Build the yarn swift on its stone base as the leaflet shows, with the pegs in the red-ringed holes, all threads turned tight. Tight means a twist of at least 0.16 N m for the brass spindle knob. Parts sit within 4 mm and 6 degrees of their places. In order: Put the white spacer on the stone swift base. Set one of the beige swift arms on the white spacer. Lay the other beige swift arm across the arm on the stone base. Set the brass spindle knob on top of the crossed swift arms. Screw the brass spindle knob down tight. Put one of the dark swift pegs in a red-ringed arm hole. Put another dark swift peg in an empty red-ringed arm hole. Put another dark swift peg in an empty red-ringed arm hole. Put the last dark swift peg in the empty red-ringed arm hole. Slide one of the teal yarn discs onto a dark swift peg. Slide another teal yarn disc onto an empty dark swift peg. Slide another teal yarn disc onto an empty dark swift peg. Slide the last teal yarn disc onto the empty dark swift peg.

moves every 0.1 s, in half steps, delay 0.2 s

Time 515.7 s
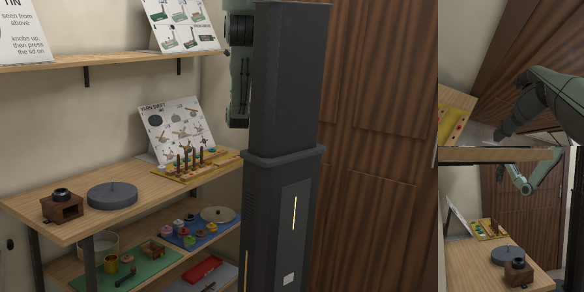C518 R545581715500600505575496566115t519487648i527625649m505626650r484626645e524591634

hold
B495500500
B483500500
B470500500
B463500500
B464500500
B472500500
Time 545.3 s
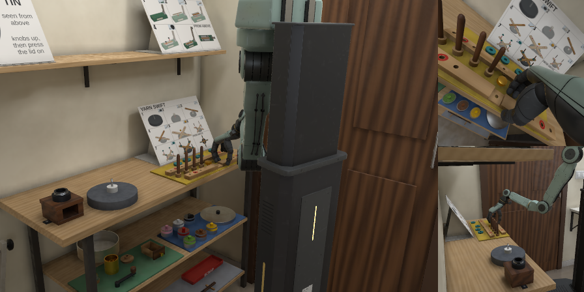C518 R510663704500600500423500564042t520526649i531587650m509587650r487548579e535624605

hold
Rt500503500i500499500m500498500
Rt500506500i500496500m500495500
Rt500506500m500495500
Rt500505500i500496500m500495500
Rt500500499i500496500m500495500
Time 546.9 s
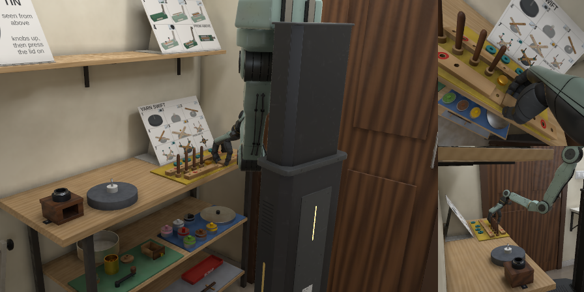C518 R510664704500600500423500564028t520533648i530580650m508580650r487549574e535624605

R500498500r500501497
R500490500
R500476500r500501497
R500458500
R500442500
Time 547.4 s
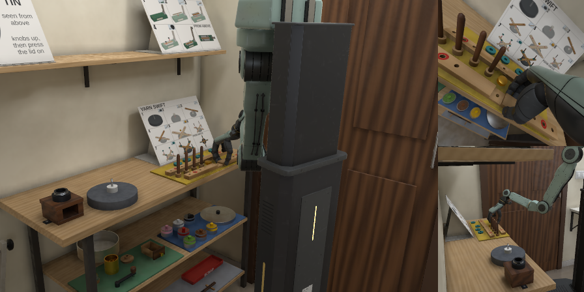C518 R510662704500600500423500564028t520533648i530580650m508580650r487550570e535624605

R500424500r500501499
R500412500
R500414500500496500500
R498428498498494500500
R483448487498490500500
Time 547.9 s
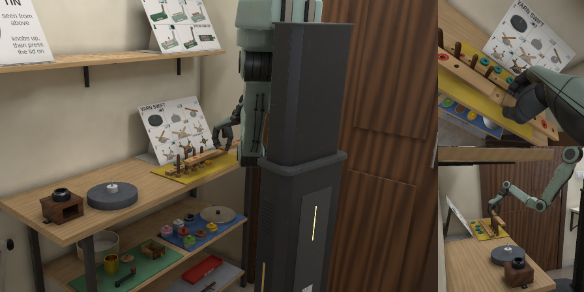C518 R510643704500600501423500564028t520533648i530580650m508580650r487551567e535621609

R465466474498486500500
R446478456498486500500
R429488441498486500500
R419496433498484502500
R417498434498482502500
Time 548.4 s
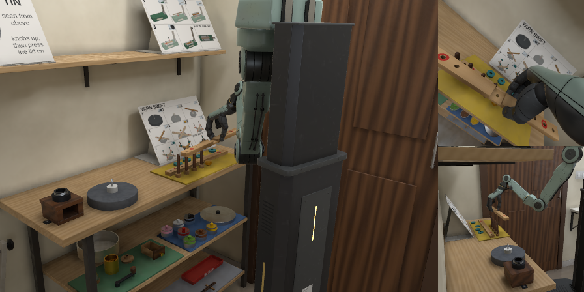C518 R501632697500600500416500555028t520533648i530580650m508580650r487551567e532620612

R419498433498482500500
R417496434498482500500
R417498434498482502500
R417498434498482502500
R419500433496482502500
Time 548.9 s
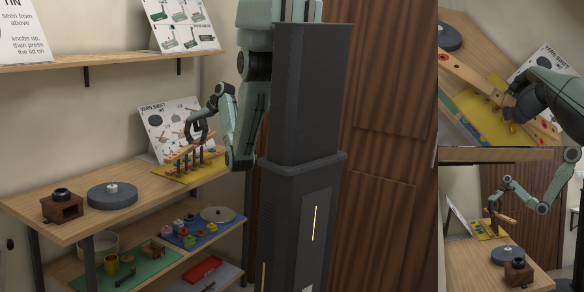C518 R478632678501600500408501540028t520533648i530580650m508580650r487551567e524624604

R419500433498482502500
R419502433498482502500
R417502434498482502500
R417502434498482502500
R417504434498482502500
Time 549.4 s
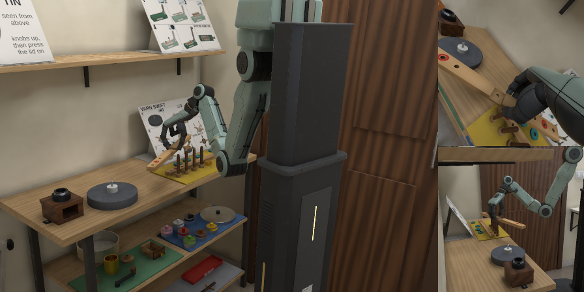C518 R457632661500600499403501525028t520533648i530580650m508580650r487551567e517626596

R419506433498482500500
R419506433498482500500
R419506433498482502500
R419508433498482502500
R419508433498482502500
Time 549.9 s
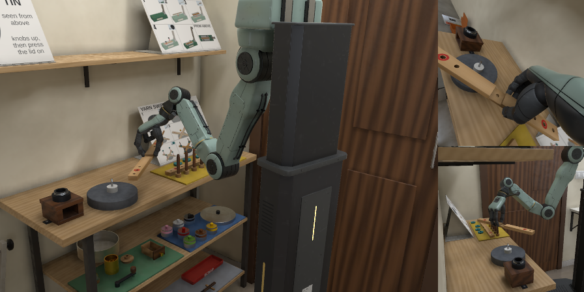C518 R432634640501600498400501506028t520533648i530580650m508580650r487551567e508626591

R417506436498482502500
R419506437498484502500
R427508441498484502500
R442512454498488504500
R459516468498492504500
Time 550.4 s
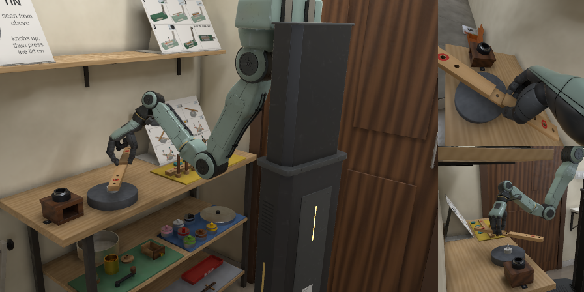C518 R410636622502600497401501489028t520533648i530580650m508580650r487551567e498624588

R479520483
R494520496
R502512502
R502504502
hold
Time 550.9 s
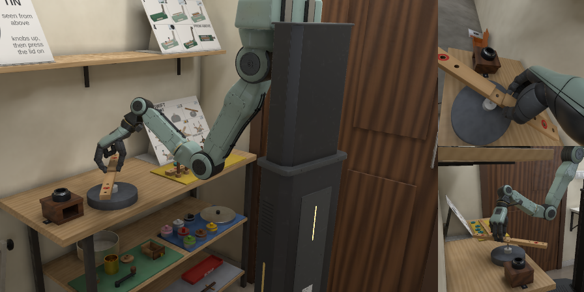C518 R402641615501600497401500484028t520533648i530580650m508580650r487551567e495623585

hold
R500502500500498500500
R502508500
R502512502500498500500
R500514502
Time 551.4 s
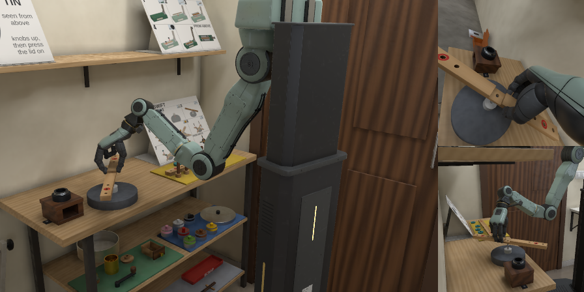C518 R402642615500600497401500483028t520533648i530580650m508580650r487551567e495623585

R500512500
R500510500
hold
hold
hold
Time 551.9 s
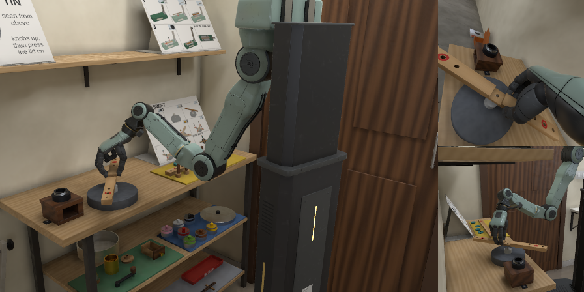C518 R402646616500600497402500482028t520533648i530580650m508580650r487551567e496624585

R500506500
R500512500
R500518498
R500520498
R502516500500500502500
R502512500
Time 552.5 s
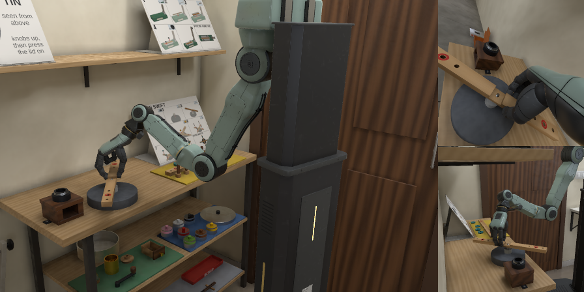C518 R402648616500600497402500482028t520533648i530580650m508580650r487551567e497624584

hold
R500500500
hold
hold
Rt501517495i499491497m500492497
Rt499500500i500499500m500499500
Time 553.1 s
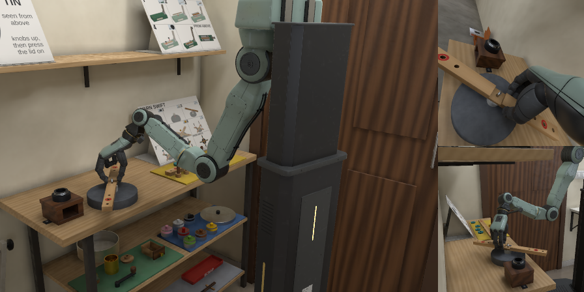C518 R402651615499600497402499482028t520533648i530580650m508580650r487551567e499625583

Rt500499500i500501500m500501500
hold
Rt500500499i500501500m500501500
Ri500501500m500501500
R500500500t500496500i500505500m500505500r500500501
Rt500493500i500506500m500506500r500498506
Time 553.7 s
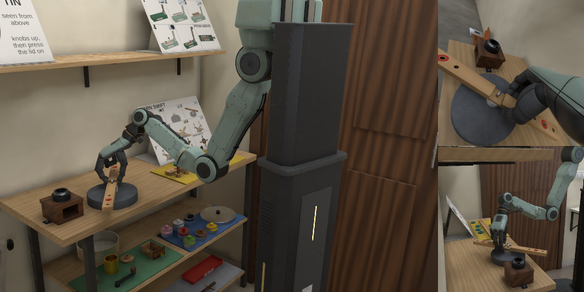C518 R402651615499600497402499482032t519530649i530582650m508582650r487551567e498625583

Rt500494501m500504500
Rt500498500i500501500r500499506
Rr500499506
Rr500499506
hold
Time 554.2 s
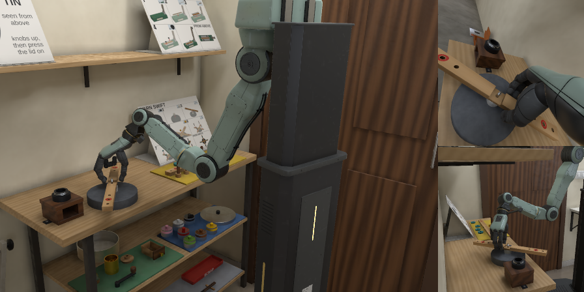C518 R402651615499600497402499482044t519524649i530588650m508588650r487549573e498625583

hold
R500494500
R500484500
R500468500t500501500m500499500
R500450500500502500500t500505500i500498500m500497499r500500498
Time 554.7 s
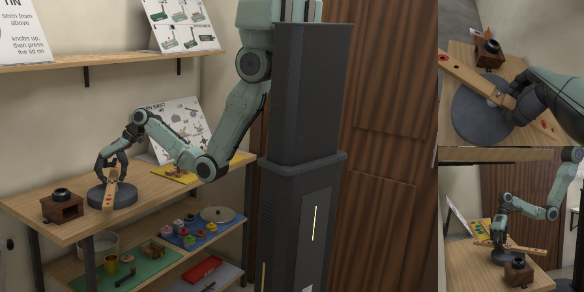C518 R402651615499600497402499482043t519525648i530587650m508588650r487548579e498625583

R504446506500506498500t500501500i500499500m500499500r500500501
R509454516500510498500t500499500r500500501
R522468535500510500500
R537482560500510500500
R547492578500512500500
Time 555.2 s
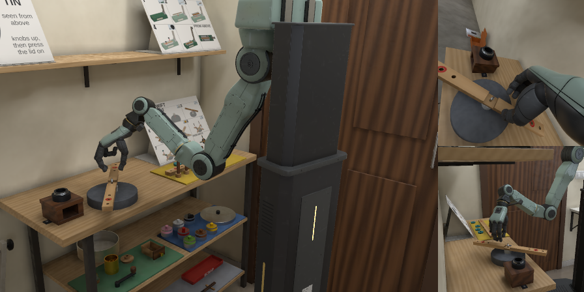C518 R403639617500600497401499487040t519527648i530586650m508586650r487548580e495623586

R554500586500514500500
R556502590500516498500
R556502590502516498500
R556502592502516498500
R556502590502516498500
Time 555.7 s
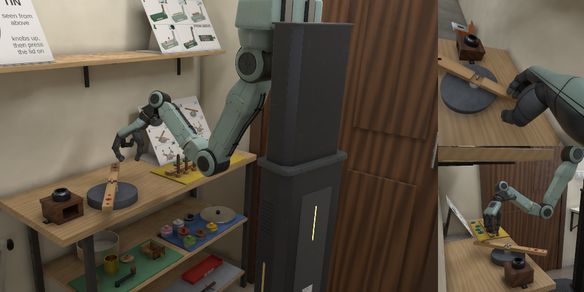C518 R415637636499600497400499498041t519526648i530586650m508586650r487548580e500623593

R558502590502516500500
R560504587502514500500
R562504585502514498500
R564504585502516498500
R566506583502516500500
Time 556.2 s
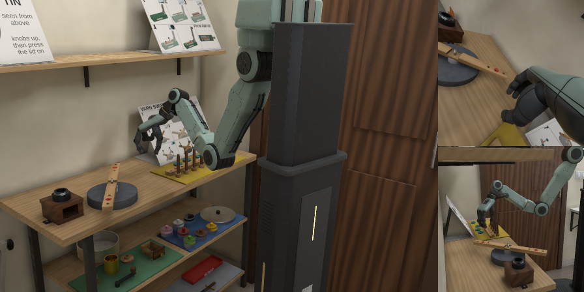C518 R432638663499600498401499514041t519526648i530586650m508586650r487548580e505621602

R568506581502516500500
R570506579502516498500
R571508577502516498500
R573510575502516500500
R575510575502516500500
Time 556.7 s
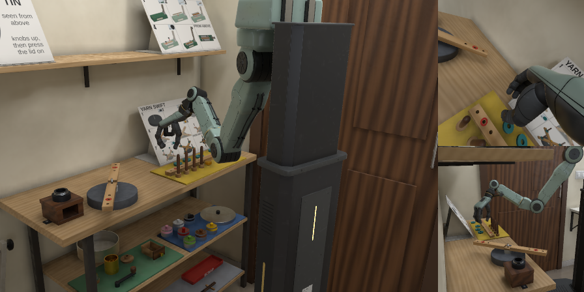C518 R451639687499600498404500529041t519526648i530586650m508586650r487548580e512617612

R577510571502516500500
R581510569502516498500
R581512569502516498500
R581512569502516500500
R581514567502516500500
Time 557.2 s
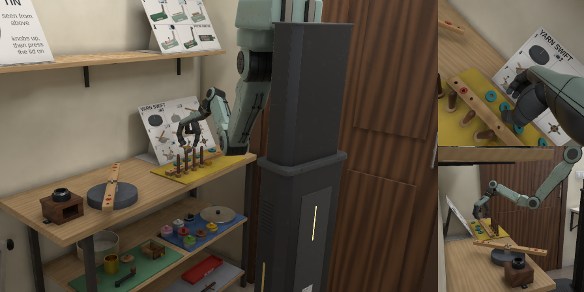C518 R472642707499600499410500543041t519526648i530586650m508586650r487548580e520613620

R579514567502516498500
R571522559502514498500
R554534546502514500500
R533538529502512500500
R515532511502508498500
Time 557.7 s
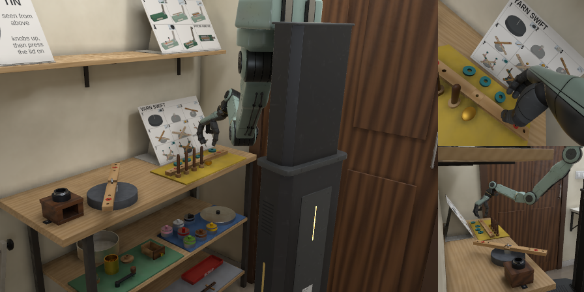C518 R494647726500600499417500556041t519526648i530586650m508586650r487548580e528606630

R502518502502506498500
R498508500
hold
hold
hold
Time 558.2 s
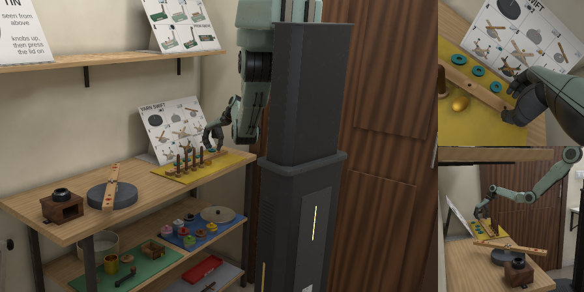C518 R499654730500600499422500562041t519526648i530586650m508586650r487548580e530606630

R500508498
R500520498
R500534500
R500540500
R500534500
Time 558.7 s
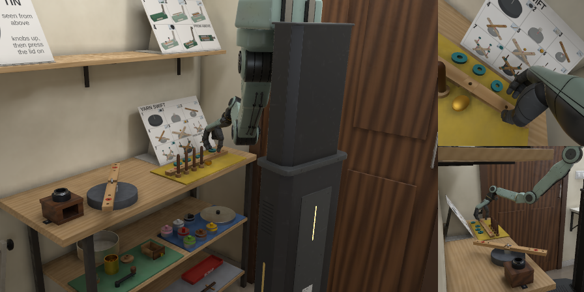C518 R499656730500600500422500562041t519526648i530586650m508586650r487548580e530607630

R500524500
R500512500
hold
hold
Rt500501500i500499500m500498500
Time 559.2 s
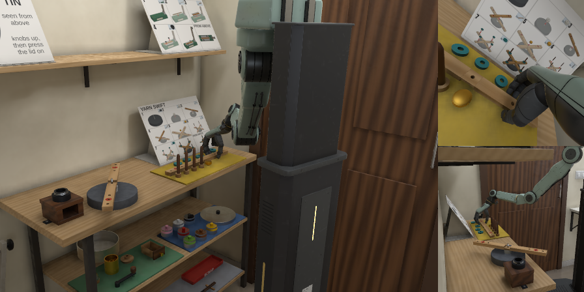C518 R499664730500600499422500562041t519526648i530586650m508586650r487548580e530607630

Rt500504500i500496500m500495500
Rm500495500
Rt500504500i500496500m500495500
Rt500503500i500496500m500495500
Rt500503500i500496500m500499500
Rt500499500i500495500
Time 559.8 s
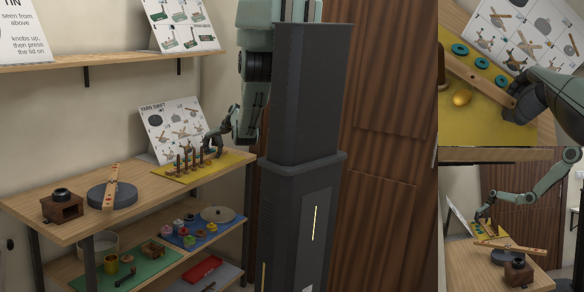C518 R499664730500600500422500562033t520529648i530582650m508581650r487548580e530607630

Rt500502500i500499500m500497499
Rt500506499i500498499m500495498r500500498
Rt501511498i500497499m500494498r500500496
Rt501511498
Rt501511498i499496499m500494499r500500496
Ri499495499r500500497
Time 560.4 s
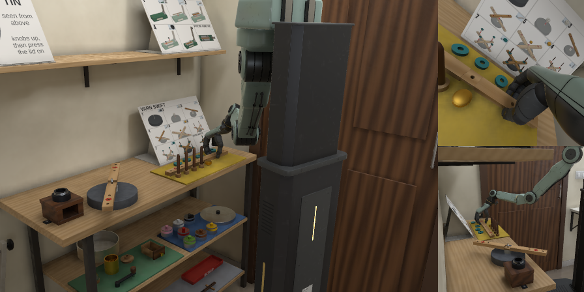C518 R499664730500600500422500562030t520530649i531579650m508579650r487549577e530607630

Rm499494498r500500497
Rr500501497
hold
R504500504i500496499r500501497
R509500512
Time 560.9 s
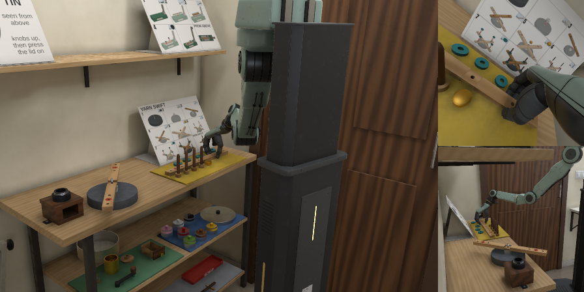C518 R499664730500600500422500562029t520530649i530579650m508579650r487549572e530607630

R515500519r500501497
R519500523
R521500525
R519500525r500501499
R519500525
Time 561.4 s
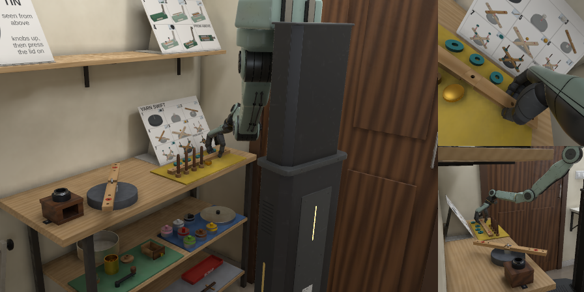C518 R502664734500600499422500562029t520530649i531579650m508579650r487551568e531603633

R521500525
R521498525
R519500523
R515500519
R511498514t499508498i499497499m500496499
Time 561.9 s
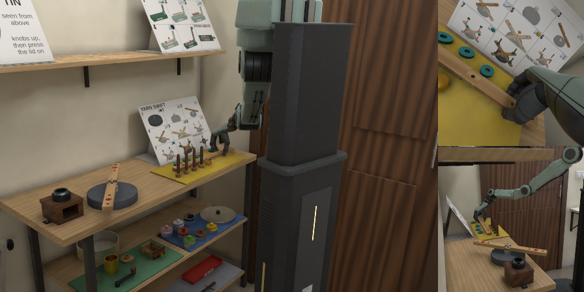C518 R508664741500600499422500562029t520530649i531579650m508579650r487551567e534594641

R506498508t500503500i500499500m500499500
Rt500499500i500501500m500501500
hold
Rt500499500i500501500m500501500
Rt500499500i500501500
Rt500497500i500503500m500503500
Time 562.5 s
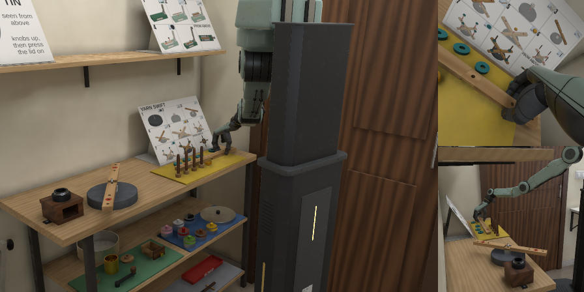C518 R510664744500600500422500562032t520529649i531580650m508580650r487551567e535589645

Rt500496500i500505500m500506500r500499503
Rr500497507
Rt499499500i500503500r500497508
Rr500499507
Rr500500505
R498500498t500501500
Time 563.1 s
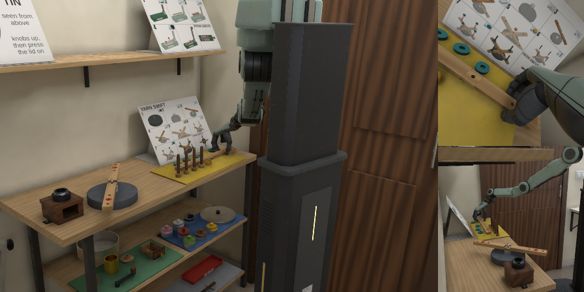C518 R510664744500600500422500562042t520525649i531586650m508586650r487548575e535589645

R494500494r500500502
R489498488
R483498479
R477496471
R475496467
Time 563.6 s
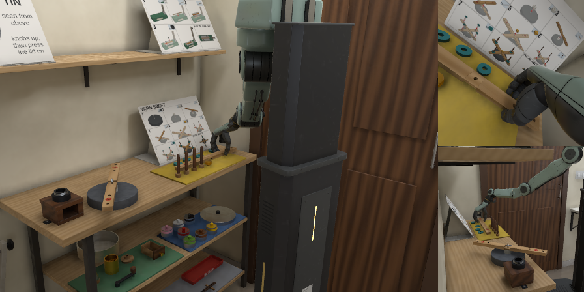C518 R508663742500600500422500562042t520526649i531587650m508586650r487549579e534592643

R473496467
R475496469
R477496471
R481496477
R487498485
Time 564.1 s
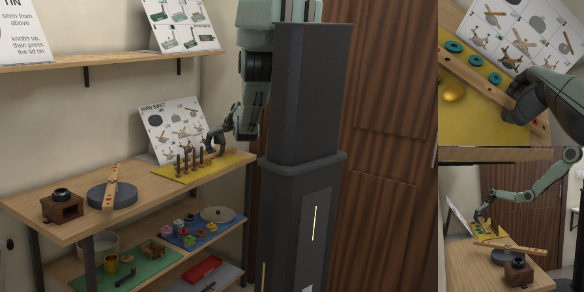C518 R501662733500600500422500562042t520526649i531587650m508586650r487549579e531603633

R494500492
hold
R500500500
hold
hold
R500502500500502500500
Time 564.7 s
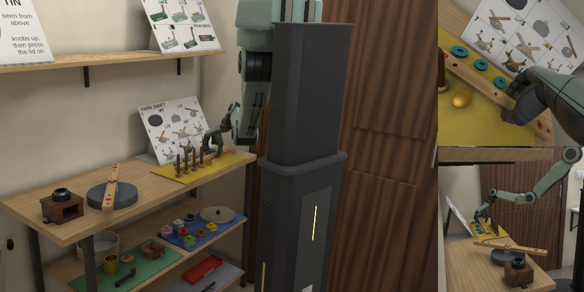C518 R499662730500600500422500562042t520526649i531587650m508586650r487549579e530607630

R500506500500504500500
R500508500500504500500
R498508500
R498506500
R500502500
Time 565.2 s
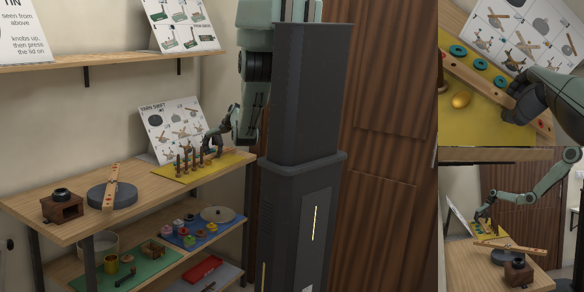C518 R499663730500600500423500564042t520526649i531587650m508586650r487549579e530607629

hold
Rt500503500i500498500m500497500
Rt500506500i500494500m500494500
hold
Rt500505500i500494500m500494500
Rt500500499i500494500m500494500
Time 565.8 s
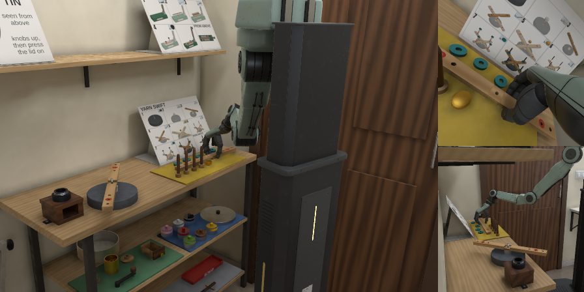C518 R499664730500600500423500564034t520529649i531583650m508582650r487549579e530607629

Rt500506498i499497499m500496498
Rt501521495i499492498m500491496r500500498
Rt503534489i498487495m499487493r500500496
Rt504537487i498484495m499484493
Ri498483495m499483493r500500497
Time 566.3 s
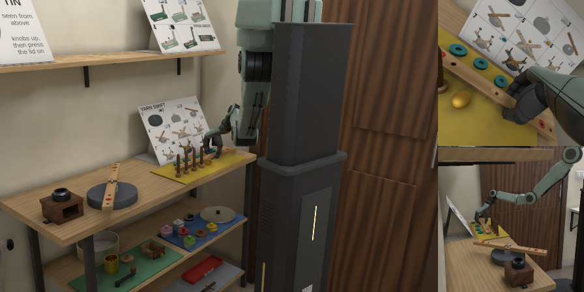C518 R499664730500600500423500564029t520531649i531579650m508579650r487549578e530607629

Rr500500497
Rr500500497
Rr500501497
R500496500r500501497
R500488500
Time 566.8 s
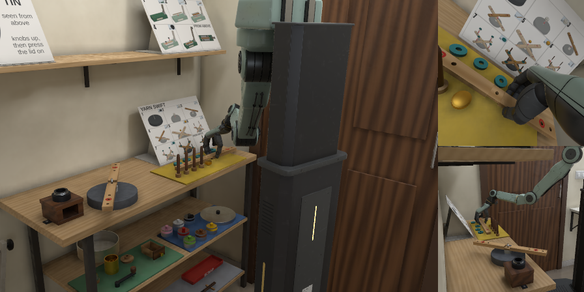C518 R499664730500600500423500564028t520532648i531579650m508579650r487549573e530607629

R500478500i498482494r500501497
R500462500
R500444500
R500424500r500501498
R500412498
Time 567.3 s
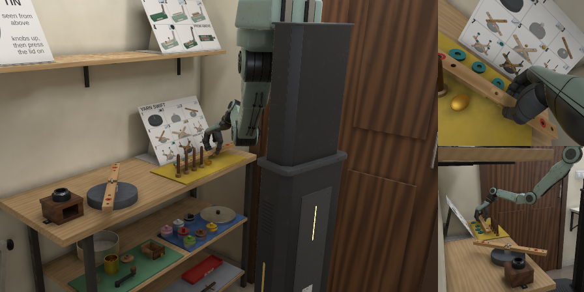C518 R499657730500600500423500564028t520532648i531579650m508579650r487550569e530607629

R500414498500502500500
R498426496498504500500
R487444485498508500500
R475460467498510502500
R459472444498510502500
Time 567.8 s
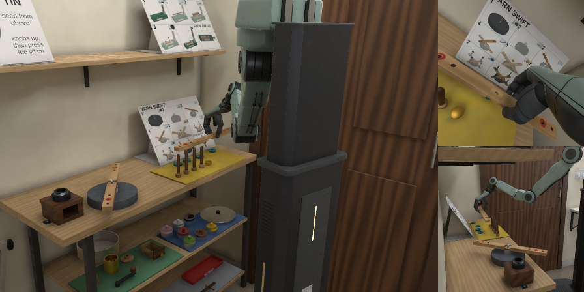C518 R498636730500600501425500566027t519532648i531579650m508579650r487551567e529605631

R449478426498512500500
R442484416498512500500
R440486415498512500500
R438486415498512500500
R438486415498512502500
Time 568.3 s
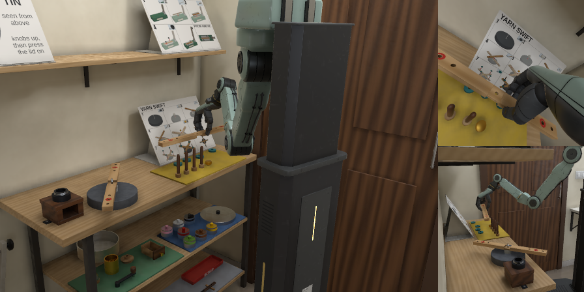C518 R486629711499600501433499574027t520532648i531579650m508579650r487551567e524614620

R440488415498514502500
R440490413496514500500
R438492413496512500500
R438494415498512500500
R438498415498512500500
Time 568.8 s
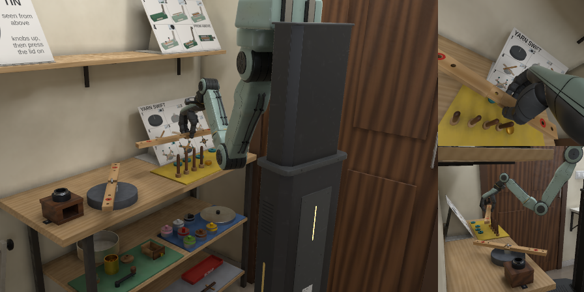C518 R469626687499600500443499582027t520532648i531579650m508579650r487551567e517622605

R440502415498514502500
R440504413498514502500
R440508413498512500500
R438510415498512500500
R438512417498512502500
